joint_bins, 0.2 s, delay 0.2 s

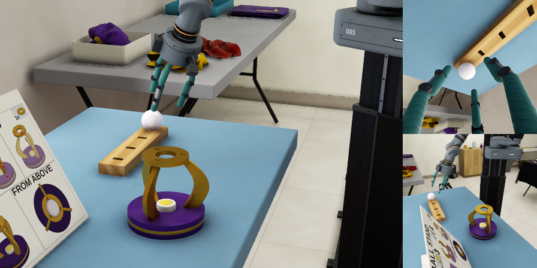R joints -36 101 68 74 -40 20 26, 379 -438 136, 0 -42 -91, 90 39 -17, 82. Torso joints 877. Camera 1404 788 614, -65 -68 -34, -73 69 2

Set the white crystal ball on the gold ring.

133 128 135 124 124 119 122 164 128
